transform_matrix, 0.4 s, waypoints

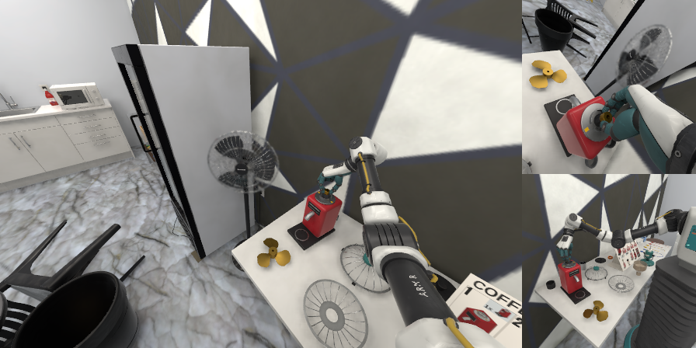R 569 -437 250, 0 0 -100, 66 75 0, 14, tips 16 33 124, 24 62 125, 6 62 125, -10 40 62, -21 40 55. Base. Camera 84 -26 725, 80 -20 -57, -24 -97 0
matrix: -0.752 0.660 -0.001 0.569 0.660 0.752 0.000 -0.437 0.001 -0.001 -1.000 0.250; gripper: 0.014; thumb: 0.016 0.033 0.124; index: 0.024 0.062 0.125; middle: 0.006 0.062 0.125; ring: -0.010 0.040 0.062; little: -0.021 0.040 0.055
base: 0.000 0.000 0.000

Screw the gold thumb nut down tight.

matrix: -0.117 0.993 0.001 0.569 0.993 0.117 0.003 -0.437 0.003 0.002 -1.000 0.250; gripper: 0.000; thumb: 0.017 0.050 0.117; index: 0.022 0.051 0.121; middle: 0.006 0.054 0.121; ring: -0.010 0.040 0.059; little: -0.021 0.040 0.053
